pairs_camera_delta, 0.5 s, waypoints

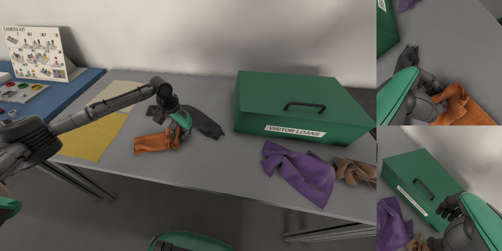R 444 -27 270, 3 67 75, -2 -75 67, 47, tips 15 16 124, 21 78 125, 4 78 125, -13 78 122, -27 80 109. L -47 42 577, -33 61 72, -94 -25 -21, 8, tips 17 -37 123, 21 -61 125, 4 -61 125, -13 -58 122, -28 -59 110. Base. Head 12 40. Camera 478, -3 -67 -74

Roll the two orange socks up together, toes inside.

R: position x=+0 y=+0 z=+0 grip=+1 thumb thumb_x=+0 thumb_y=+0 thumb_z=+0 index index_x=+0 index_y=+0 index_z=+0 middle middle_x=+0 middle_y=+0 middle_z=+0 ring ring_x=+0 ring_y=+0 ring_z=+0 little little_x=+0 little_y=+0 little_z=+0 | L: position x=-9 y=-11 z=-13 rotation rx=+0.5 ry=+6.7 rz=-8.4 grip=-8 thumb thumb_x=+0 thumb_y=-16 thumb_z=-6 index index_x=-1 index_y=+11 index_z=-3 middle middle_x=+0 middle_y=+5 middle_z=-2 ring ring_x=+0 ring_y=+3 ring_z=-1 little little_x=+0 little_y=+1 little_z=+0 | base forward=+0 left=+0 turn_left=+0.0
